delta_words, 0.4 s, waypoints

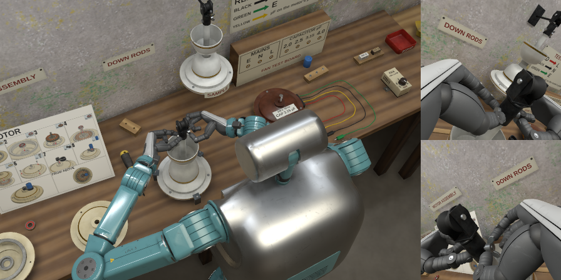R -64 1303 850, -86 24 -45, -46 0 89, 12, tips 17 28 106, 18 65 108, 7 43 74. L -95 1297 834, 82 30 49, 51 0 -86, 0, tips 16 -35 124, 16 -55 125, 7 -45 63. Base. Camera 2452, 1 84 53, 100 -1 0

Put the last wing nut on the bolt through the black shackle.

R right 12 away 7 tipnear 1 cw 1 open 1t500500500i500500500m500500500 L right 3 away 1 close 1t502487496i502512495 B500500500
